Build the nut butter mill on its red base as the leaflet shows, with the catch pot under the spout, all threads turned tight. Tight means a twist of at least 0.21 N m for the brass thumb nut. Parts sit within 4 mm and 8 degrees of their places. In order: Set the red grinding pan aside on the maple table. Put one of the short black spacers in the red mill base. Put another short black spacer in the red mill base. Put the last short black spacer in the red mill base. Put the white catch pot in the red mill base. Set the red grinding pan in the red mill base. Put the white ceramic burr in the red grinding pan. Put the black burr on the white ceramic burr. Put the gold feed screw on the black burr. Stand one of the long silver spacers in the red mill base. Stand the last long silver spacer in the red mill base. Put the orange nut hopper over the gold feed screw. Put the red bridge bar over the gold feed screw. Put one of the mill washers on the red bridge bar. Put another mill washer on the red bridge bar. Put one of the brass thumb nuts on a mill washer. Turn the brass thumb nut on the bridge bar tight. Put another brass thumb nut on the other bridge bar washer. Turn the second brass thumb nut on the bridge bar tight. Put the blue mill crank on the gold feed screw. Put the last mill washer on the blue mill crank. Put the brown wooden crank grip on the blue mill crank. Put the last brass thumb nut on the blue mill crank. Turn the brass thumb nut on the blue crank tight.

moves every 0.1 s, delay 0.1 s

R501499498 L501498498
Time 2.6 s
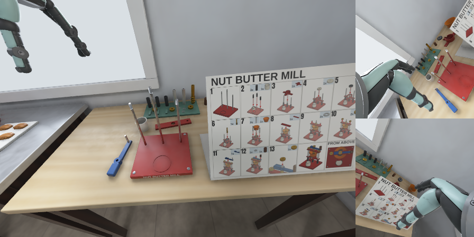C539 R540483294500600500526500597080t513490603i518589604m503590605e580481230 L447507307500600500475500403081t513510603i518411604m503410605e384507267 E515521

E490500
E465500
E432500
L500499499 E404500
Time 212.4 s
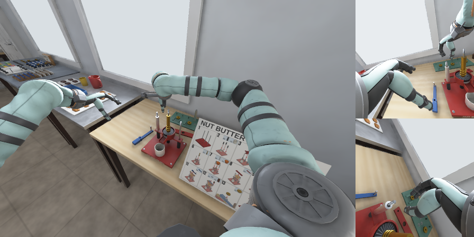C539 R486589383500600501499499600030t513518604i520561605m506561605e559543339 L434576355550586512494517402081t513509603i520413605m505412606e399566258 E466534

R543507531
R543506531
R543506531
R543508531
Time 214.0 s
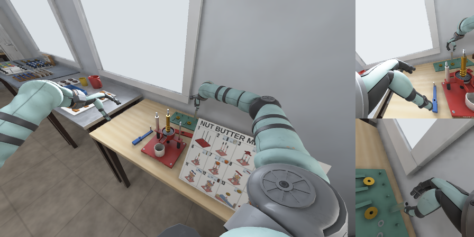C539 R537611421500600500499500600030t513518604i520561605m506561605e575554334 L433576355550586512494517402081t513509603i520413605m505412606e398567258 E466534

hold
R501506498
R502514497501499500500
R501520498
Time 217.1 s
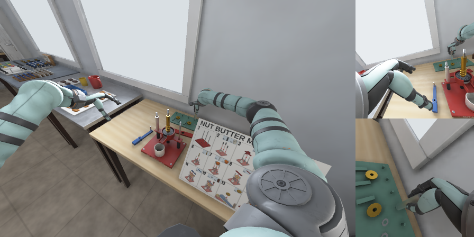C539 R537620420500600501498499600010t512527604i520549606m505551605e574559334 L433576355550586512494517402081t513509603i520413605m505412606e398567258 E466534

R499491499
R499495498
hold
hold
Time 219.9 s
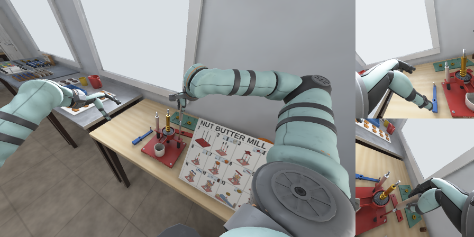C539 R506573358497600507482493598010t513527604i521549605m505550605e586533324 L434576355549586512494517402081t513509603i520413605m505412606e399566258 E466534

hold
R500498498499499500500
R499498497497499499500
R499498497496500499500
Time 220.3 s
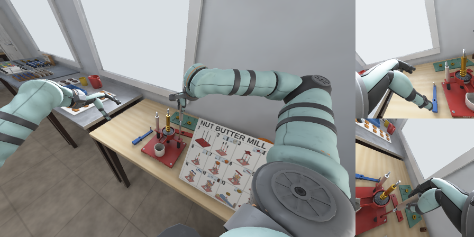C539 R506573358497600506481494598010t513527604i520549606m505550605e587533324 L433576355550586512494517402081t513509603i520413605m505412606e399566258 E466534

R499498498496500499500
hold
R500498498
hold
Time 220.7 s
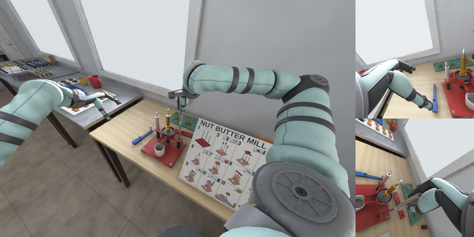C539 R506573358499600501481499598010t513527604i520549606m505550605e586533325 L434576355550586512494517402081t513509603i520413605m505412606e399566258 E466534

hold
hold
R501498498501500502500
R501499498501500504500
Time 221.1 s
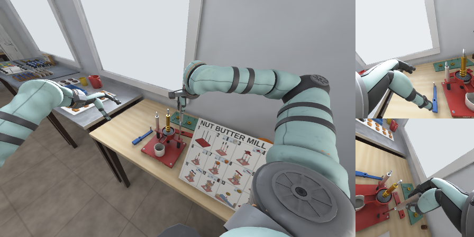C539 R506573357498600501481499598010t513527604i520549606m505550605e586533325 L433576355550586512494517402081t513509603i520413605m505412606e399566258 E466534

R501500498
R501500498t502509497
R500500499i498493497
R499501499
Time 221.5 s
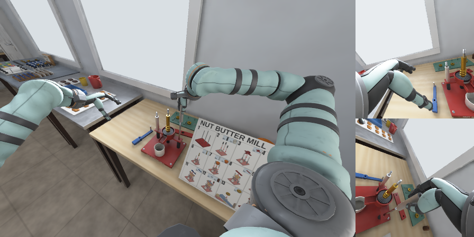C539 R506574357495600502481497598010t513527604i520549606m505551605e587533323 L433576355549586512494517402081t513509603i520413605m505412606e399566258 E466534

R499502498
R500502498
R500501498
hold
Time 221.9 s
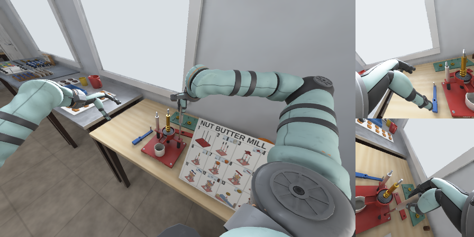C539 R506576357495600502481497598010t513527604i520549605m505550605e588533323 L434576355550586512494517402081t513509603i520413605m505412606e399566258 E466534

Rm500497499
Rt502510497
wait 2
R500507498
R500516498
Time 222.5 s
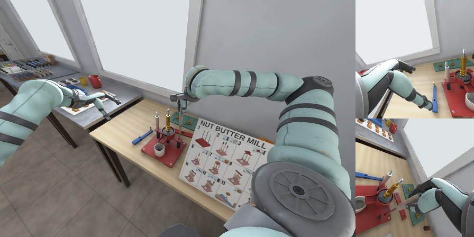C539 R506576357495600502481497598010t513527604i520549605m505550605e588533323 L433576355550586512494517402081t513509603i520413605m505412606e399566258 E466534

R500525498
R500532499
R500537499
R500538498
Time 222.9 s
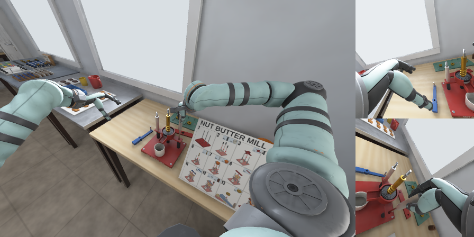C539 R506591357495600502481498598010t513527604i520549605m505550605e587539325 L433576355550586512494517402081t513509603i520413605m505412606e399566258 E466534

R500532498
R499526498
R500518498
R500511498
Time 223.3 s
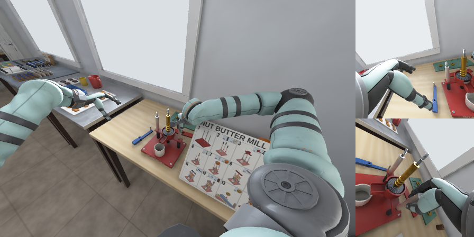C539 R506603357495600502481497598010t513527604i520549605m505550605e586543327 L434576355550586512494517402081t513509603i520413605m505412606e399566258 E466534

R500505498
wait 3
Rt501505499i499496499m500498500
Rt500499500i500499500m500499500
Ri500501500m500501500
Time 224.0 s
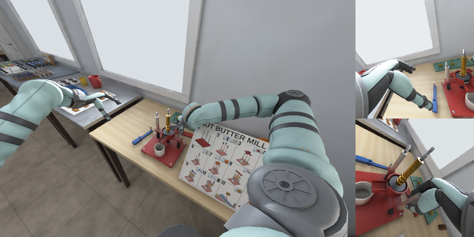C539 R506606357495600502481497598010t513527604i520549606m505551605e586545327 L434576355550586512494517402081t513509603i520413605m505412606e399566258 E466534

Rt500498500i500501500m500502500
Rt500498500i500502500m500503500
Rt500497500i500503500m500503500
Rt500493500i500511499m500508500
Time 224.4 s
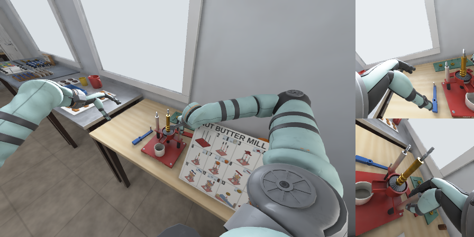C539 R506606357495600502481497598015t512525604i520552606m505553605e586545327 L433576355550586512494517402081t513509603i520413605m505412606e399566258 E466534

Ri500509499
hold
Ri500502500
hold
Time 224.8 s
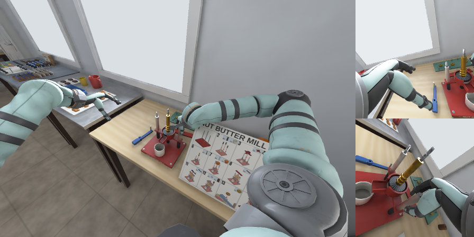C539 R506606357495600502481497598029t512519604i520561605m505560605e586545327 L433576355550586512494517402081t513509603i520413605m505412606e399566258 E466534

hold
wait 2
R499488499
R499477499
R499466499
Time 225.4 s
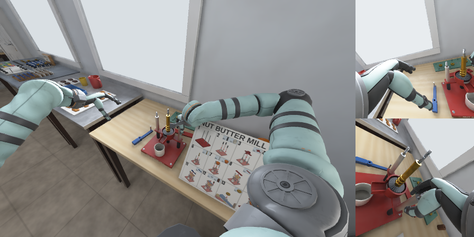C539 R506602357495600502481497598030t512518604i520561605m505561605e586544327 L433576355550586512494517402081t513509603i520413605m505412606e399566258 E466534

R501459500
R513459506502501500500
R525464513505503500500
R535471518506503500500
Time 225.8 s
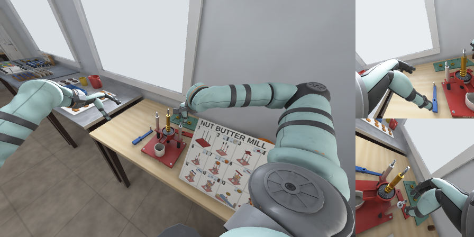C539 R510587360495600504482495598030t512518604i520561605m505561605e589537323 L434576355550586512494517402081t513509603i520413605m505412606e399566258 E466534

R540477521507503500500
R543480520508504500500
R545480518509504500500
R547482513509504499500
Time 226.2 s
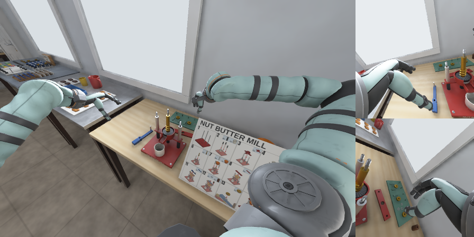C539 R528577369495599515488484598030t512518604i520561605m505561605e599530310 L433576355550586512494517402081t513509603i520413605m505412606e398566258 E466534

R549484508508504499500
R551487503508503500500e515486458
R552489499508503500500e513489457
R552490495508504500500e510490457
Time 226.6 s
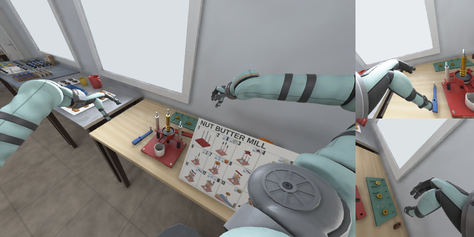C539 R553571373497596529493471595030t512518604i520561605m505561605e608521287 L433576356550586512494517402081t513509603i520413605m505412606e398566259 E466534

R551491494508504500500e507492459
R547492494507503499500e505496464
R541493494506503499500
R531496496505503500500
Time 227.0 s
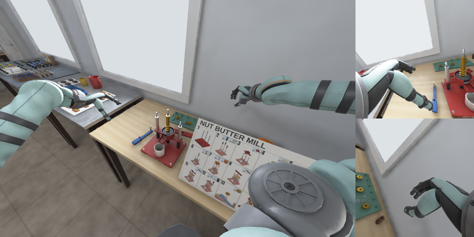C539 R571568372498592538497462592030t512518604i520561605m505561605e610518273 L433576356550586512494517402081t513509603i520413605m505412606e398566259 E466534

R520498497503502500500
R510499498
hold
hold
